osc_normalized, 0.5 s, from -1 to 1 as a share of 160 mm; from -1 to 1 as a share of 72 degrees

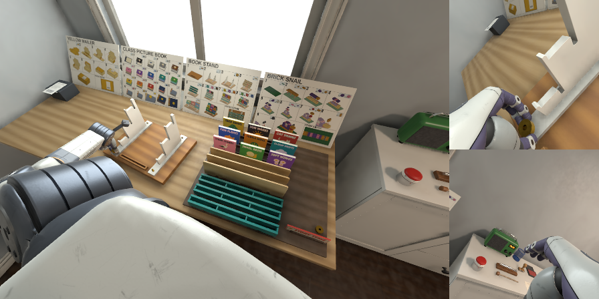R 502 -405 378, 53 0 -85, 85 0 53, 96, tips 15 -12 123, 21 106 124, 4 106 125, -13 107 122, -28 104 102. L 226 793 49, -1 -1 -100, -8 -100 1, 20, tips 17 -30 124, 23 -64 125, 6 -64 125, -10 -41 59, -21 -40 54. Base. Head 37 52. Camera 110 44 751, 49 36 -79, 60 -80 0

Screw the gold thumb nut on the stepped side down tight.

[0.000, 0.000, 0.000, 0.000, 0.000, 0.000, -1.00, 0.000, 0.000, 0.000, 0.000, 0.000, 0.000, 0.000, 0.000, 0.000, 0.000, 0.000, 0.000, 0.000, 0.000, 0.000, 0.002, -0.005, 0.000, -0.005, -0.001, -0.355, 0.90, 0.000, 0.000, 0.000, 0.000, 0.000, 0.000, 0.000, 0.000, 0.000, 0.000, -0.006, -0.009, -0.005, -0.002, -0.015, 0.000, 0.000, 0.000, 0.000, 0.000]
